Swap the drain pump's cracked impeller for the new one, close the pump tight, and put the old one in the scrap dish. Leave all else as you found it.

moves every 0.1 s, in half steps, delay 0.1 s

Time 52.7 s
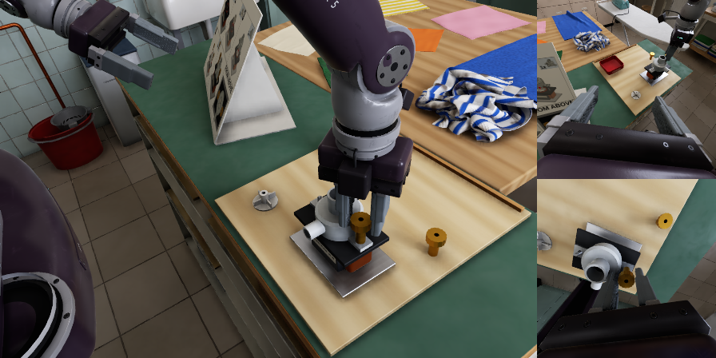C541 R519596334499600500589500454032e477488312 L449560396582556485476508403094e380470374

hold
hold
hold
R498498498500500500468
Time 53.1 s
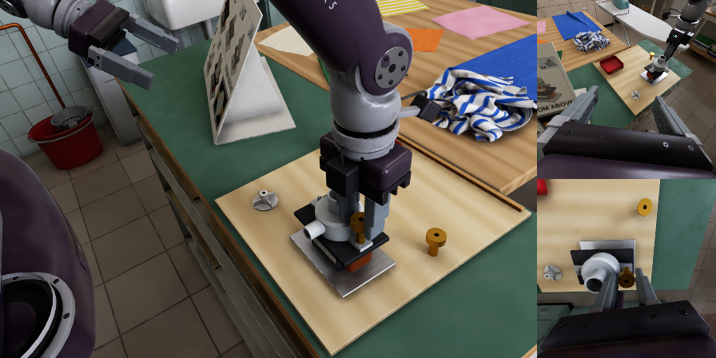C541 R519596334500600500563500423032e476488312 L449560396582556485476508403094e380470374

hold
hold
hold
R498498498500474500500
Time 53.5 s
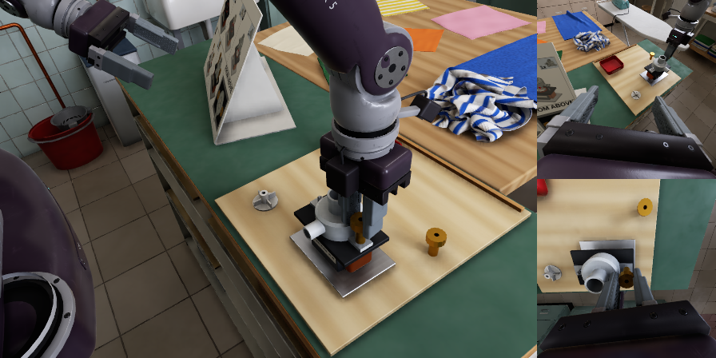C541 R519597334500600500563500423026e476488312 L449560396582556485476508403094e380470374

R498498498500430500500
R498498498500398500500
R500496498502388500500
R500496498502386502500
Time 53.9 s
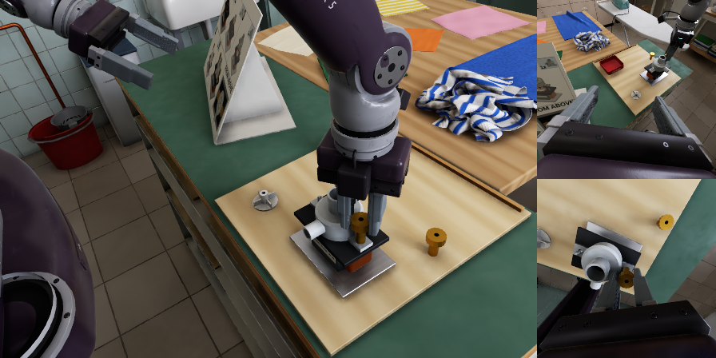C541 R519596334500600500594500466026e476488312 L449560396582556485476508403094e380470374

R500496498500386502500
R500496498500386500500
R500496498500386500500
R502496498500386500500
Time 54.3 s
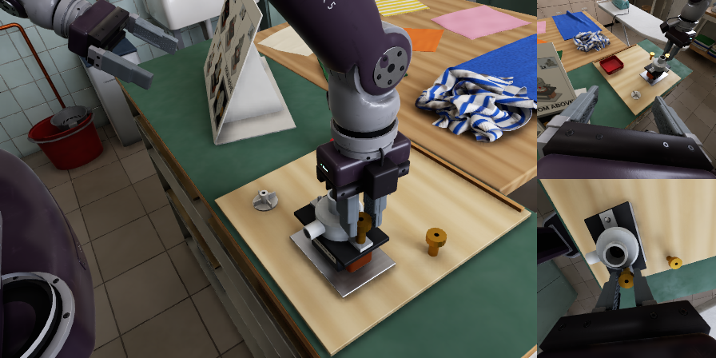C541 R519596334500600500593500538026e476488312 L449560396582556485476508403094e380470374

R502496498500386500500
R502496498502386500500
R502496500502386500500
R502496500502386500500
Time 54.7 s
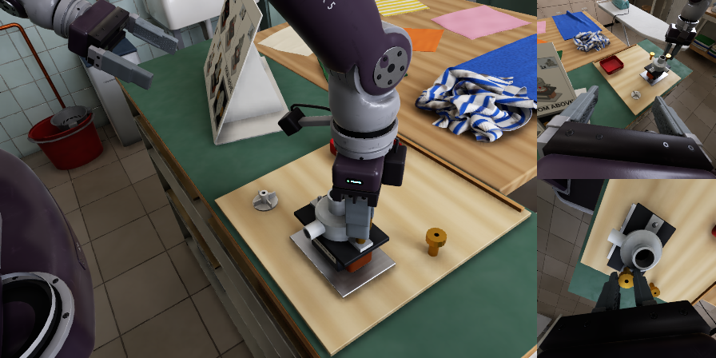C541 R518596333500600500524500597026e476488312 L449560396582556485476508403094e380470374

R502496500502386500500
R502496500502386500500
R502496500502386500500
R502496502502386500500
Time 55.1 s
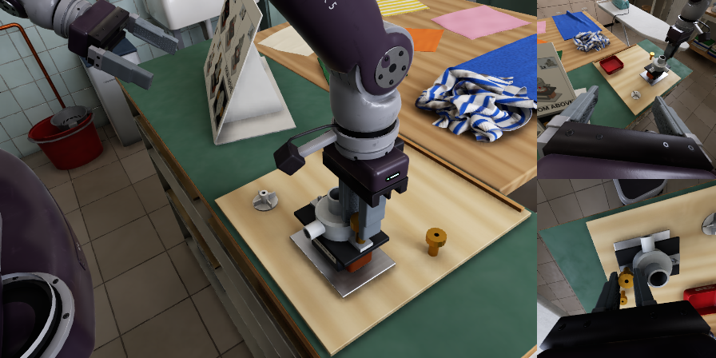C541 R518596333499600500444500583026e476488312 L449560396582556485476508403094e380470374

R502496502502386500500
R500496502502386500500
R500496502502386500500
R500496502502386500500
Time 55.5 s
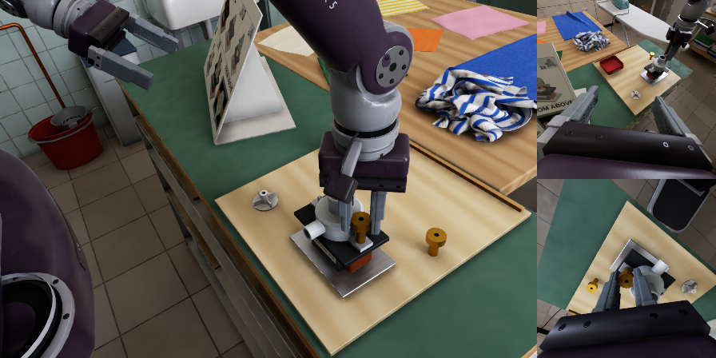C541 R519596333500600499403500524026e476488312 L449560395582556485476508403094e380470374

R500496502502386500500
R500496502502386500500
R498496502502386500500
R498496502502386500500
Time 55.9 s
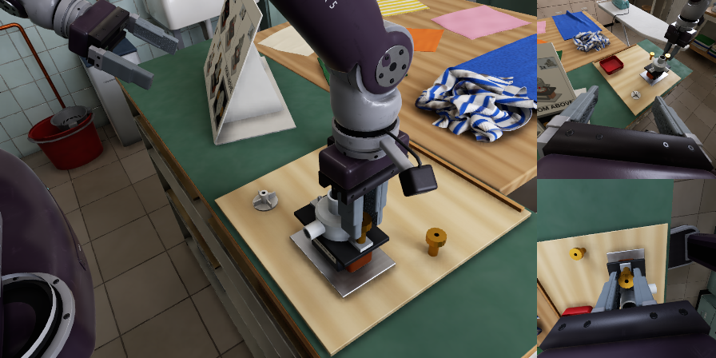C541 R519596333500600499417500444026e476488312 L449560395582556485476508403094e380470374

R498496502502386502500
R498496500502386502500
R498496500502388500500
R498496500502412500500
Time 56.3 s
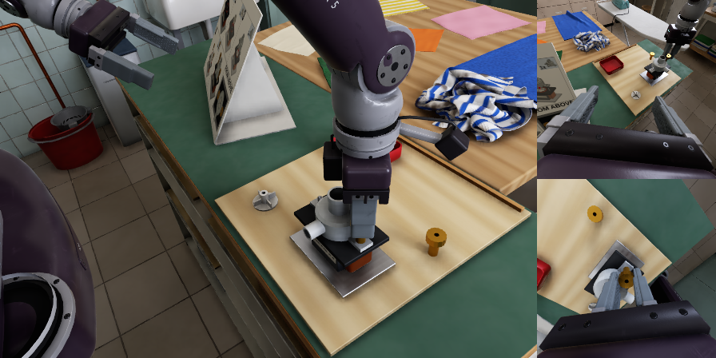C541 R519596333499600499496499400026e476488312 L449560396582556485476508403094e380470374

R498496500502454500500
hold
hold
hold
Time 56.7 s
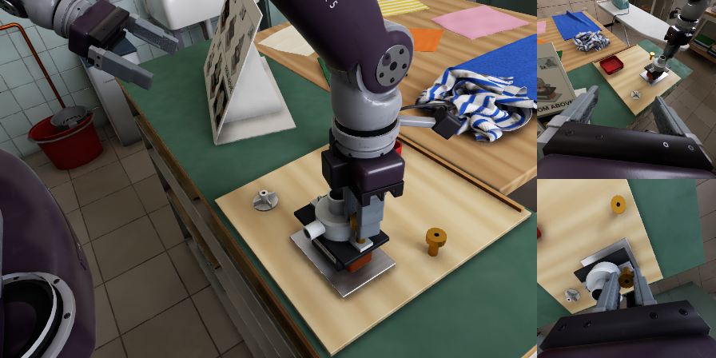C541 R519596333500600499526500403026e476488312 L449560396582556485476508403094e380470374

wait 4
R498494500502548500510
R498494500500594500506
R496496499500612500500
R496500499500614500500
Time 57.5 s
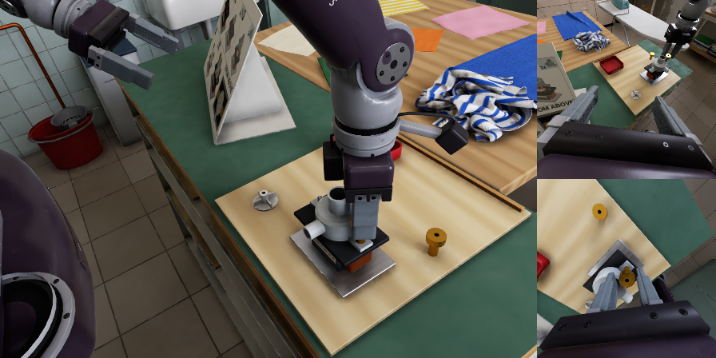C541 R519596334500600500483500401032e476488312 L449560396582556485476508403094e380470374

R498500498500614500500
R500498500498614500500
R498498500498614500500
R498498498500614500500
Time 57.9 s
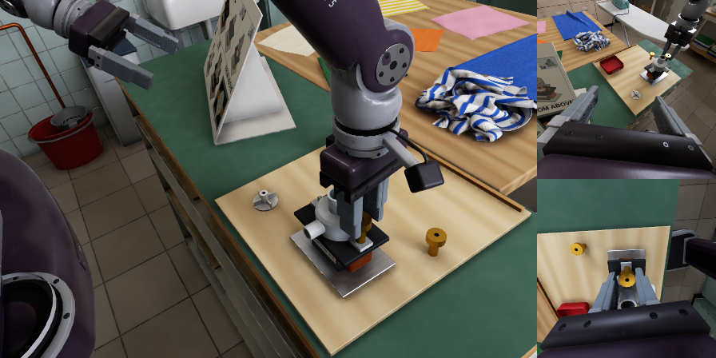C541 R519596334500600500416500446032e476488312 L449560396582556485476508403094e380470374

R498498498500614500500
R498496498498614500500
R498498498498614500500
R498498500500614500500
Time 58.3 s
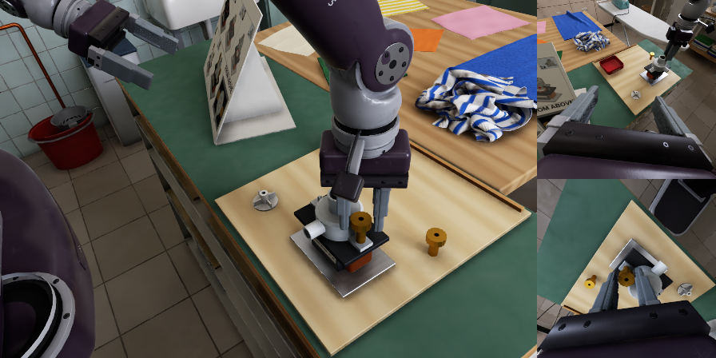C541 R519596334500600500401500517032e476488312 L449560396582556485476508403094e380470374

R498498500500614500500
R498498498500606500500
R498498498500568500500
hold
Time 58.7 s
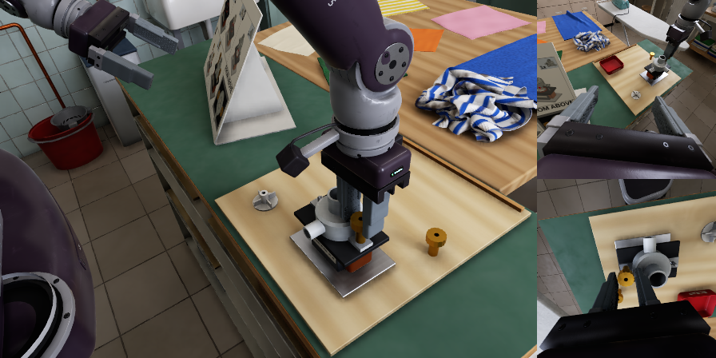C541 R519596334500600500450500587032e476488312 L449560396582556485476508403094e380470374

hold
hold
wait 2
R498500498
hold
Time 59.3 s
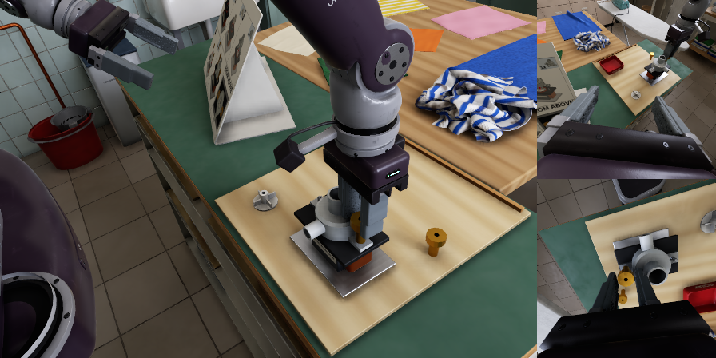C541 R519596334500600500454500589032e476488312 L449560396582556485476508403094e380470374

hold
hold
R498498498500500500468
hold
hold
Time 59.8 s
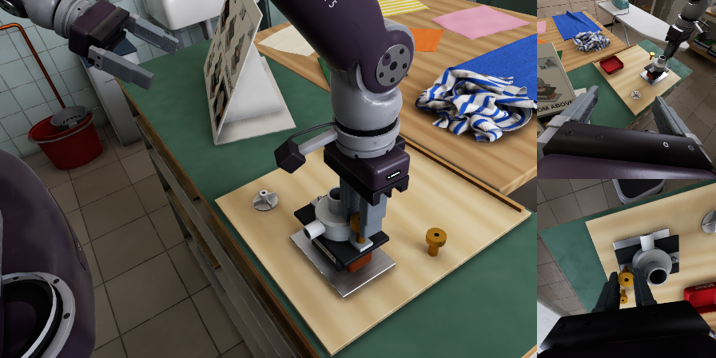C541 R519596333500600500454500589026e476488312 L449560396582556485476508403094e380470374

hold
R498498498500476500500
R498496498500432500500
R498496498500398500500
R498496498500386500500
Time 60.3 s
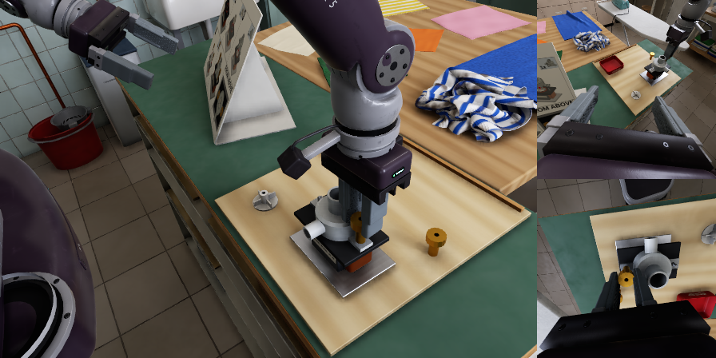C541 R519596334500600500436500577026e476488312 L449560396582556485476508403094e380470374

R498496498502386500500
R498494498502386500500
R498494498502386500500
R500494498500386500500
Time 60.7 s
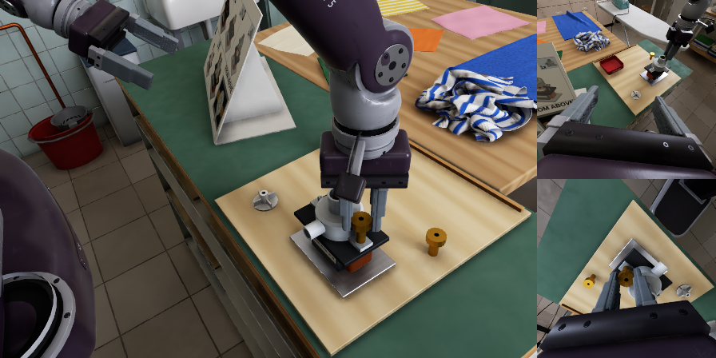C541 R519596334500600500400500504026e476488312 L449560396582556485476508403094e380470374

R500494498500386500500
R500492498502386500500
R500492498502386500500
R500496500500386500500
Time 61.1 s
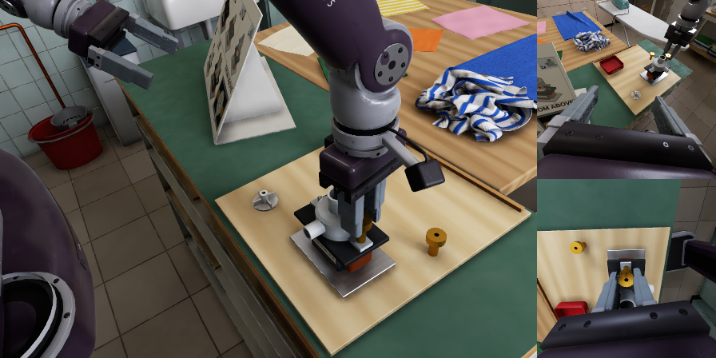C541 R519595334500600500430500428026e476488312 L449560396582556485476508403094e380470374

R498498500500386498500
R498496500502386500500e500496502
R500496498502412500500
R500498498502456500500
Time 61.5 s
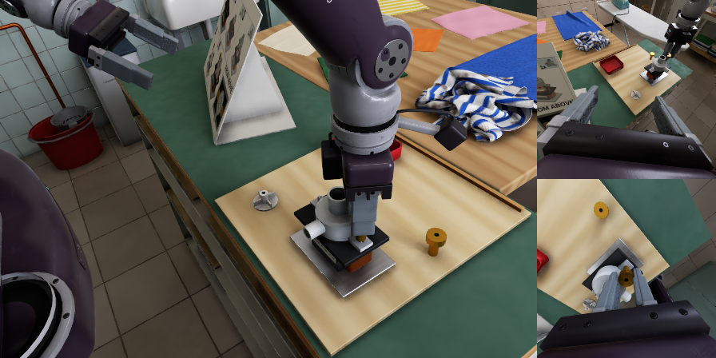C541 R519595334499600500507500400026e476487312 L449560396582556485476508403094e380469375

hold
hold
hold
R498478500
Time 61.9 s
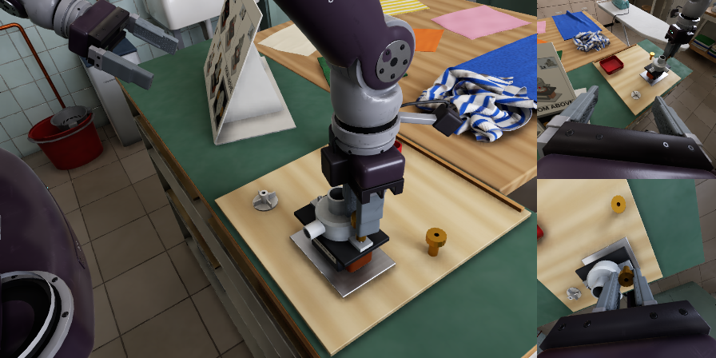C541 R519595333499600500526500403026e476487312 L449560396582556485476508403094e380469375

R499458504
R504444526
R509444551
R513466579
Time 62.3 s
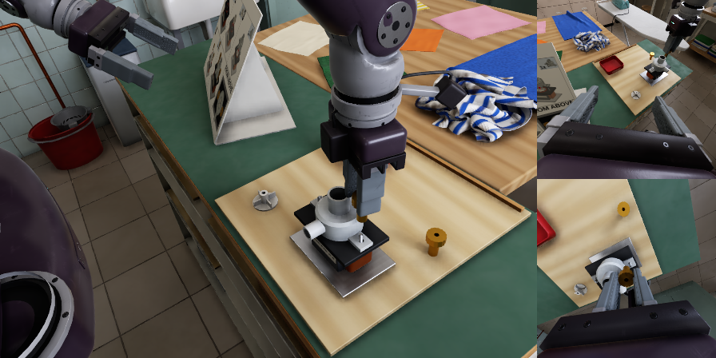C541 R520586337500600500526500403026e473484311 L449560395582556485476508403094e380469375

R518500596500502500500
R518534596
R515560587
R511582567
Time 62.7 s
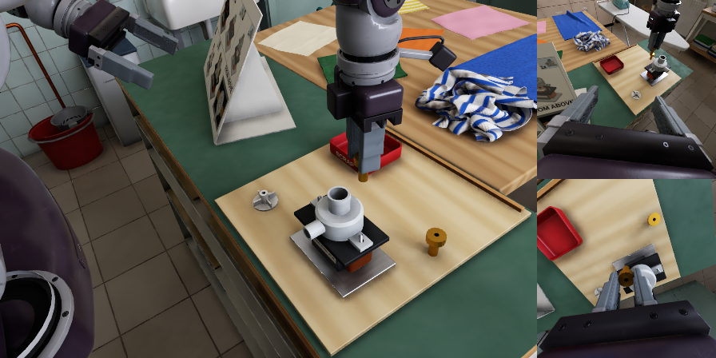C541 R523588356499600499525499403026e476490321 L449560396582556485477508403094e380469375

R508594547
R502592526502502498500
R500580512
R498556502
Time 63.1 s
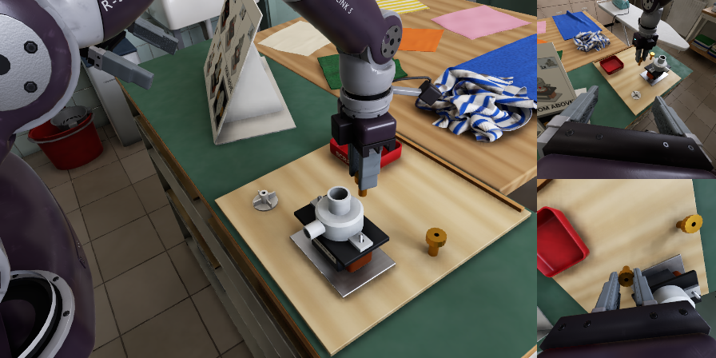C541 R525607365499600499524499403026e482505331 L449560396582556485477508403094e380469375

R498534498502500500500
R498518498
R498508498
R500502498
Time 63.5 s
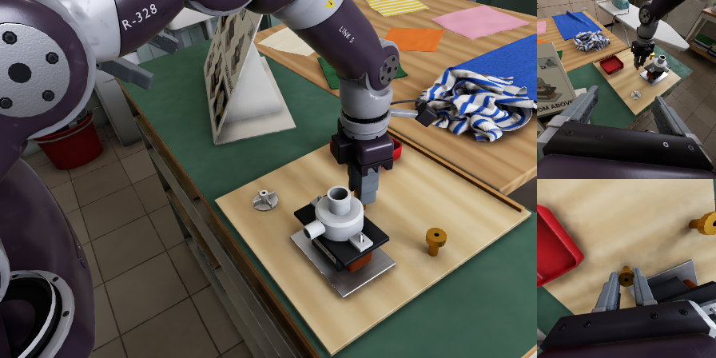C541 R525614366500600500524500403026e484511333 L449560396582556485476508403094e380469375

R500500498
hold
hold
R498500498500500500520
hold
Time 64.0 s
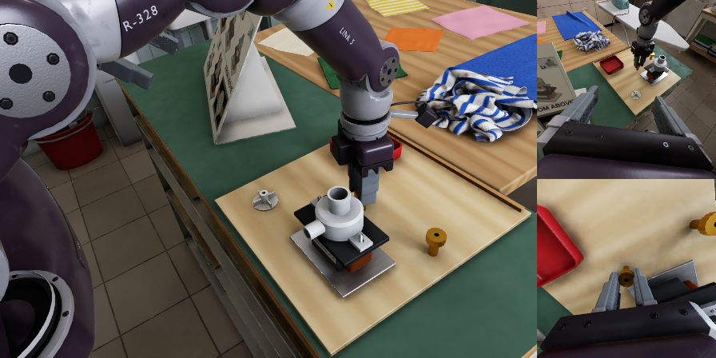C541 R525615366500600500524500403026e484511333 L449560396582556485476508403094e380469375

hold
hold
R498488498
R498472498
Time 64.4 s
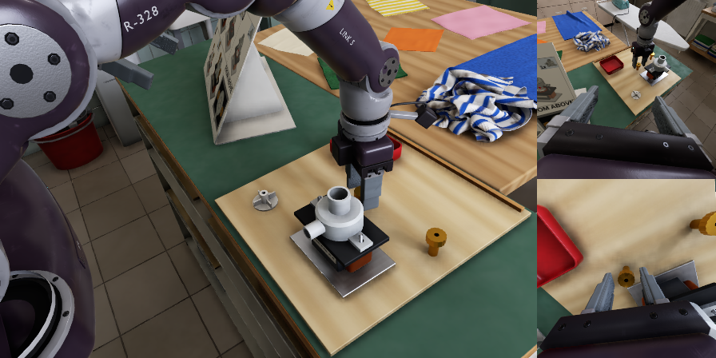C541 R525615366500600500524500403046e484511333 L449560396582556485476508403094e380469375

R497448496502500498500
R495426493501500494500
R489414484502502488500
R481412471502504477500
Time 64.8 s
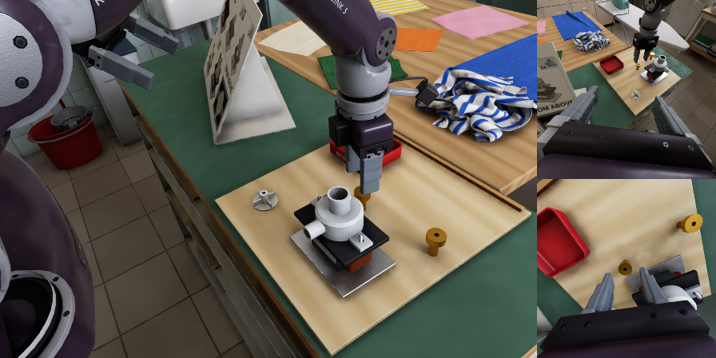C541 R525603365503600501524500403046e481504330 L449560396582556485476508403094e380469375

R475422462503506471500
R473436458505506467500
R472452456504506465500
R472462456506506464500
